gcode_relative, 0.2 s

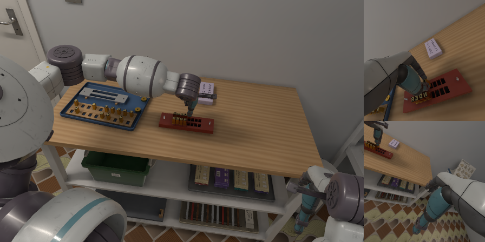R 469 -596 237, 0 0 -100, 100 0 0, 119, tips 21 -13 152, 30 130 154, 6 130 155. L 827 -119 75, 2 0 -100, -91 -42 -2, 0, tips 23 -44 153, 25 -75 155, 9 -55 78. Base. Camera 20 -418 831, 67 27 -69, 43 -90 6

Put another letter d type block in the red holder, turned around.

T2 G91 G1 X0.1 Y0.0 Z-4.8 A0.0 B0.0 C0.0 S0.0
